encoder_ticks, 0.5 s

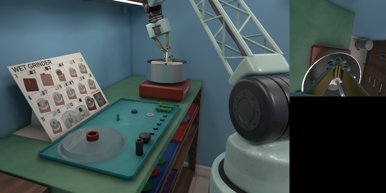R joints 54 47 64 -16 80 -141, 486 -780 185, -33 -1 -94, -94 -2 33, 0. Torso joints 22. Base. Camera 118 536 408, 35 -88 -31, -93 -37 0
2661,2588,2779,1867,2957,448,0,22,0,0,2048

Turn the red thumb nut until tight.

2654,2601,2770,1869,2955,455,0,22,0,0,2048
